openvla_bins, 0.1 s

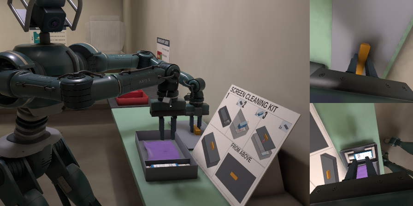R 41 108 1183, 0 97 23, -99 3 -15, 24. L 186 122 1666, -1 97 24, 98 -4 17, 22. Base. Camera 532, 0 -97 -23

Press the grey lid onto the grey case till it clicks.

128 128 128 128 128 128 56 128 123 127 128 128 128 0 128 128 128
